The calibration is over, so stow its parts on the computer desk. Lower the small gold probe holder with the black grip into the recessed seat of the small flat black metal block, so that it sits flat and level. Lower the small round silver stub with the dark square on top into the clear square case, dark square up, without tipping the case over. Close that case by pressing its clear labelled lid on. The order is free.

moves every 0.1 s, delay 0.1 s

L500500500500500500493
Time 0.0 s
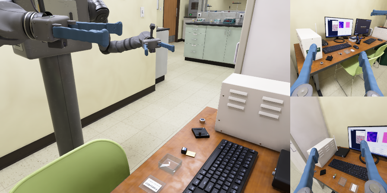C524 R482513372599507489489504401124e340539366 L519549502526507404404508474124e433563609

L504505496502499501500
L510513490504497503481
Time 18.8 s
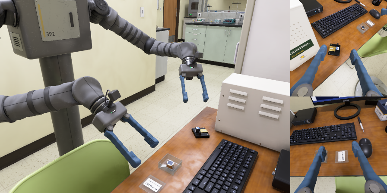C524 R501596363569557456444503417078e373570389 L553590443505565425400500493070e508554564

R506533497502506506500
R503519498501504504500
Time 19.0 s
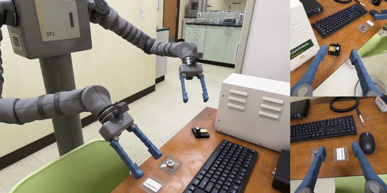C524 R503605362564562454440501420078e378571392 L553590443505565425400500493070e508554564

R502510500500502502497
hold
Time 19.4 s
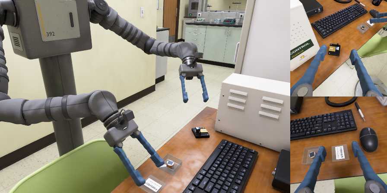C524 R503610362560564452438500422075e381571394 L553590443505565425400500493070e508554564

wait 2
R503508497
R507516495
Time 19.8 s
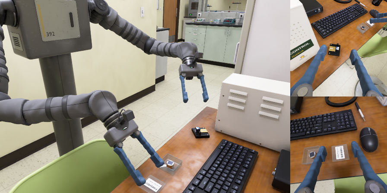C524 R504610362560564452438500422075e381571394 L553590443505565425400500493070e508554565

R507521495
R505520497
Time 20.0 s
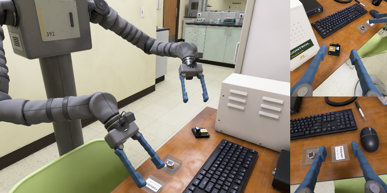C524 R504613361560564452438500422075e382571394 L553590443505565425400500493070e508554564

R502515498
R501511499
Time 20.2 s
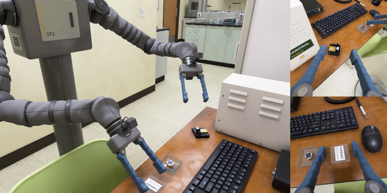C524 R505616360560564452438500422075e383571395 L553590443505565425400500493070e508554565

R501507500
R500506500
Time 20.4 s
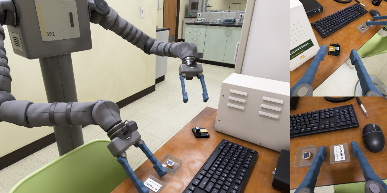C524 R506618360560564452438500422075e383572395 L553590443505565425400500493070e508554564

hold
hold
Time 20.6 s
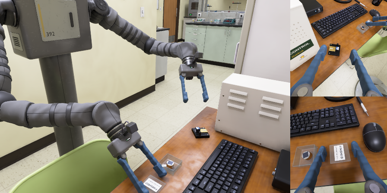C524 R506619360560564452438500422075e383572395 L553590443505565425400500493070e508554564

hold
R500504500500500500490
R500504500500500500490
R500504500500500500490
hold
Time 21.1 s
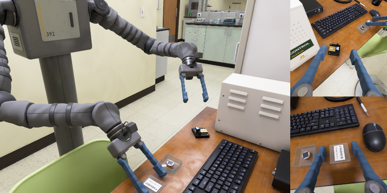C524 R506619360560564452438500422075e383572395 L553590443505565424400500493070e508554565

hold
R500504500501500501486
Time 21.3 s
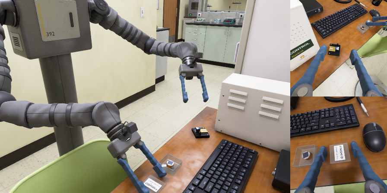C524 R506619360560564452438500422066e383572395 L553590443505565424400500493070e508554565

hold
hold
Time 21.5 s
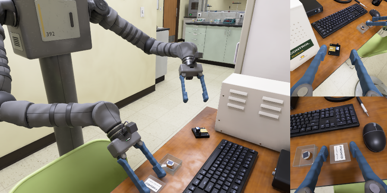C524 R506619360560564452438500422066e383572395 L553590443505565424400500493070e508554565

hold
hold
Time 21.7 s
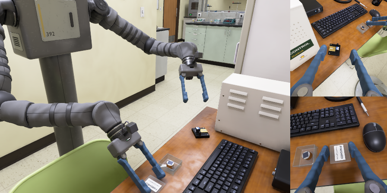C524 R506619360560564452438500422057e383572395 L553590443505565425400500493070e508554565

hold
R500504500500500500493
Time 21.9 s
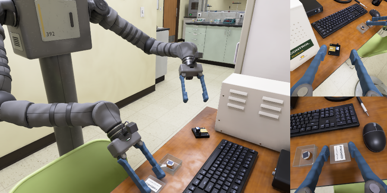C524 R506619360560564452438500422057e383572395 L553590443505565424400500493070e508554565

R500504500500500500504
hold
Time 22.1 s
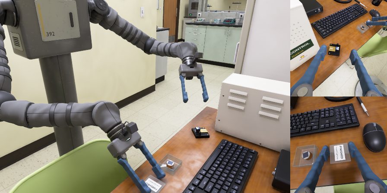C524 R506619360560564452438500422057e383572395 L553590443505565424400500493070e508554565

hold
hold
hold
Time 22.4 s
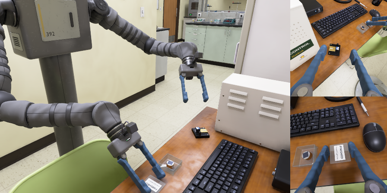C524 R506619360560564452438500422057e383572395 L553590443505565424400500493070e508554565

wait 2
R500497500
R500489501
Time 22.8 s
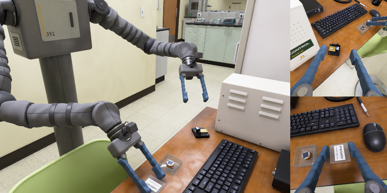C524 R506619360560564452438500422057e383572395 L553590443505565424400500493070e508554565

R503480504
R507473509
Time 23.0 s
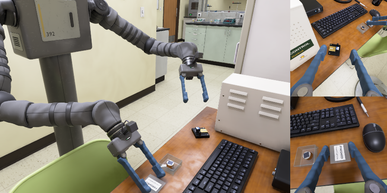C524 R506617360560564452438500422057e383572395 L553590443505565425400500493070e508554565

R515474518
R521476526
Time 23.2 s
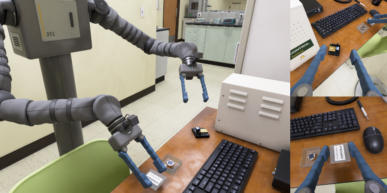C524 R507613362560564452438500422057e384571395 L553590443505565425400500493070e508554565

R525481531
R526485533
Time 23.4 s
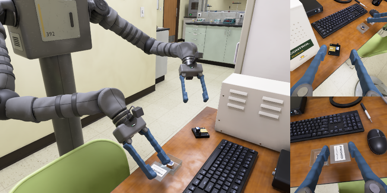C524 R511609367560564453438500422057e387571396 L553590443505565425400500493070e508554564

R524491530
R521496527
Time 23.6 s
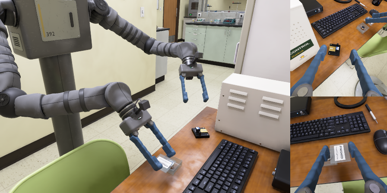C524 R515606372560564452438500422057e392570399 L553590443505565425400500493070e508554564

R515500520e516502516
R511501515
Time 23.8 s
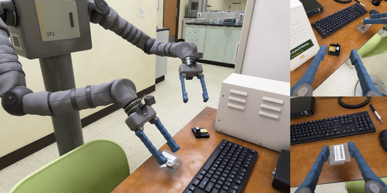C524 R519606376560564452438500422057e396570402 L553590443505565425400500493070e508554564

R507501509
hold
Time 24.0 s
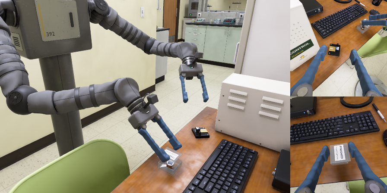C524 R521606379560564452438500422057e398570404 L553590443505565425400500493070e508554564

R501500502
hold
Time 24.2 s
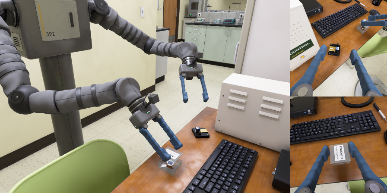C524 R521606379560564452438500422057e399570405 L553590443505565425400500493070e508554564

hold
R500500500
hold
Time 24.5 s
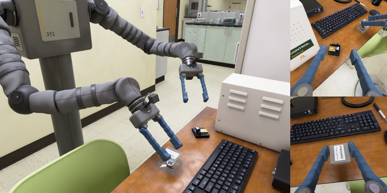C524 R521606380560564452438500422057e399571405 L553590443505565425400500493070e508554565

hold
R500507500
R500513499
R500517499
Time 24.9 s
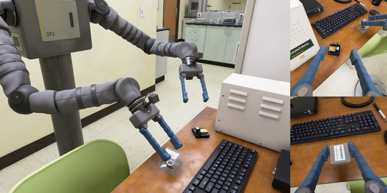C524 R521606380560564452438500422057e399571405 L553590443505565425400500493070e508554565

R500515500
R500512500
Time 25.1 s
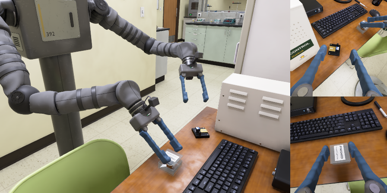C524 R521609379560564452438500422057e399571405 L553590443505565425400500493070e508554565

R500509500
R500507500
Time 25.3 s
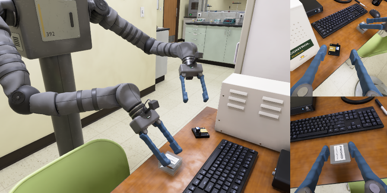C524 R521611380560564452438500422057e399571406 L553590443505565425400500493070e508554565

R500506500
R499507500
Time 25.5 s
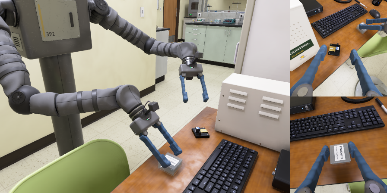C524 R522612379560564452438500422057e399571406 L553590443505565425400500493070e508554564

R499509500
hold
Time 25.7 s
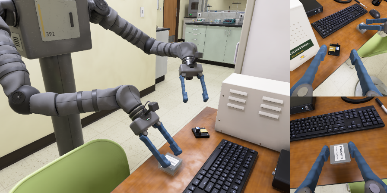C524 R522612379560564452438500422057e399571406 L553590443505565424400500493070e508554564

L500501500
hold
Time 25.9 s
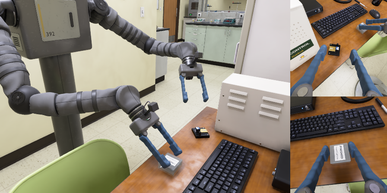C524 R521613379560564452438500422057e399571406 L553590443505565424400500493070e508554564

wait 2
R499504500
R499501500501501501515
R499500500 L500500500
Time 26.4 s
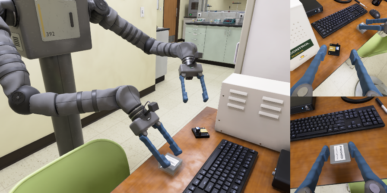C524 R521613379560564452438500422057e399571406 L553590443505565424400500493070e508554565

hold
R500500500500500500500
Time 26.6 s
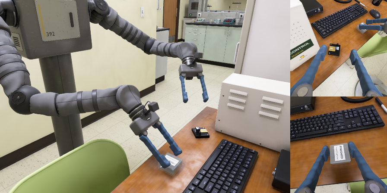C524 R521613380560564452437500422061e399571406 L553590443505565425400500493070e508554565

hold
hold
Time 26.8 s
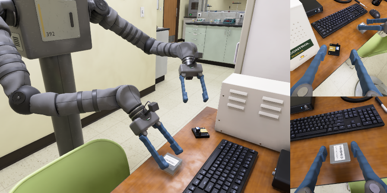C524 R521613380560564452437500422072e399571406 L553590443505565425400500493070e508554565

R500498499
R500490500
R499480501
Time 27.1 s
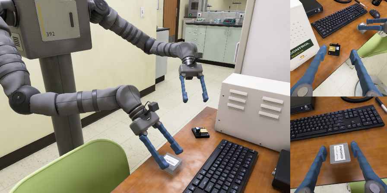C524 R521613380560564452437500422072e399571406 L553590443505565425400500493070e508554565

R493467506
R485459511
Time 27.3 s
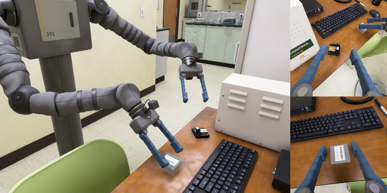C524 R521610380560564452438500422072e399571406 L553590443505565425400500493070e508554565

R475455519
R469456524
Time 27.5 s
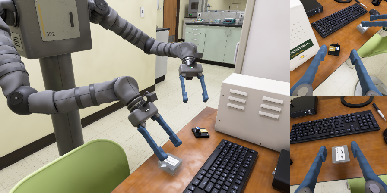C524 R519603381560564452438500422072e397571405 L553590443505565424400500493070e508554565

R469463524
R474471519
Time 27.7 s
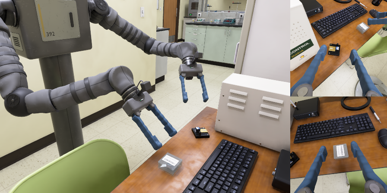C524 R514596385560564452438501422072e395573405 L553590443505565424400500494070e508554565

R484483512
hold
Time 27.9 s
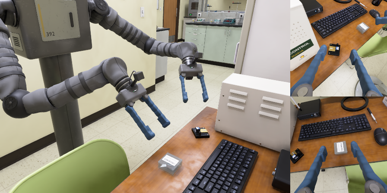C524 R510590389560564452438501422072e392575406 L553590443505565424400500494070e508554565

R498498502
hold
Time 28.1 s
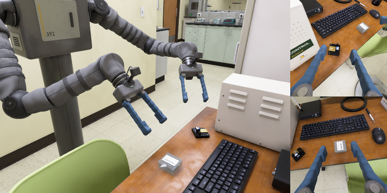C524 R508588390560564452438500422072e392576407 L553590443505565424400500493070e508554565

hold
R500500500
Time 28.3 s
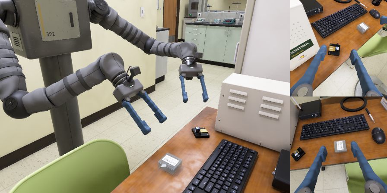C524 R508588390560564452437500422072e392576407 L553590443505565424400500493070e508554565

hold
hold
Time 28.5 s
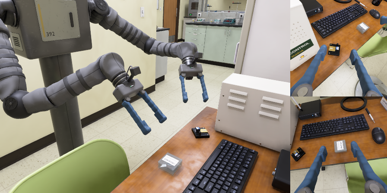C524 R508588390560564452437500422072e392576407 L553590443505565425400500493070e508554565

hold
hold
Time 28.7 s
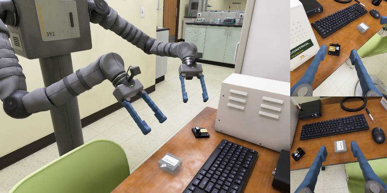C524 R508588390560564452437500422072e392576407 L553590443505565425400500493070e508554565

hold
hold
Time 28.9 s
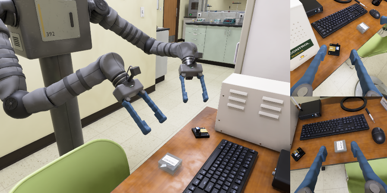C524 R508588390560564452437500422072e392576407 L553590443505565425400500493070e508554565

done
